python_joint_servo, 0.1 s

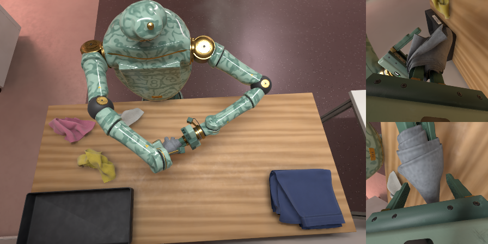R joints 113 -9 -113 48 -86 118 -105, 499 39 193, -38 -2 -92, 83 44 -35, 84. L joints 75 62 -84 122 140 -5 173, 492 84 208, 43 -89 -16, 39 34 -86, 13. Torso joints 279. Base. Camera 719 122 1108, -36 2 -93, 5 100 0
right.servo_j([1.976, -0.154, -1.973, 0.835, -1.504, 2.065, -1.831])
right.gripper.move(0.084)
left.servo_j([1.304, 1.080, -1.464, 2.127, 2.446, -0.084, 3.025])
left.gripper.move(0.013)
torso.move(0.279)
base.move(0.000, 0.000, 0.000)

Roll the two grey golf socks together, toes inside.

right.servo_j([1.974, -0.131, -1.981, 0.844, -1.508, 2.064, -1.848])
right.gripper.move(0.076)
